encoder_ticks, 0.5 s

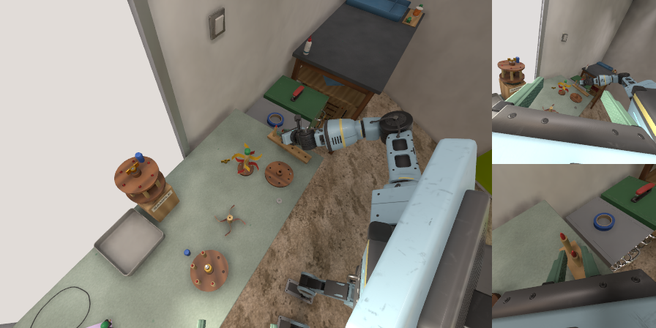R joints 58 91 -69 101 20 -45 -83, 450 -672 880, 56 -53 -63, -68 -74 1, 28. L joints 82 54 -23 130 -72 49 3, 399 118 1297, 28 -95 -12, -95 -29 10, 110. Torso joints 449. Base. Camera 424 75 1757, 13 -50 -86, -94 -34 5
2710,3086,1268,3198,2278,1540,1101,28,2975,2665,1787,3524,1231,2610,2081,110,449,0,0,2048

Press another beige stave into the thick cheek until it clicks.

2710,3086,1268,3199,2278,1540,1101,0,2975,2665,1787,3524,1231,2610,2081,110,449,0,0,2048
